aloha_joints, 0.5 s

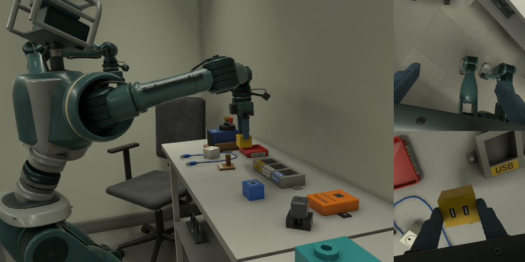R joints 106 40 -107 76 -77 87 -112, 553 -266 115, 0 -1 -100, -56 -83 0, 49. L joints -16 127 36 118 -51 86 -136, 347 273 243, 0 0 -100, 0 -100 0, 110. Torso joints 299. Base. Camera -327 -1000 364, 65 73 -20, 74 -67 -6
[-0.274, 2.218, 0.630, 2.061, -0.896, 1.503, -2.379, 1.00, 1.848, 0.701, -1.870, 1.325, -1.344, 1.511, -1.963, 0.44, 0.299, 0.000, 0.000, 0.000]

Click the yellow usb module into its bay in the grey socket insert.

[-0.274, 2.217, 0.629, 2.061, -0.898, 1.503, -2.380, 1.00, 1.834, 0.836, -1.901, 1.210, -1.372, 1.516, -2.305, 0.35, 0.300, 0.000, 0.000, 0.000]
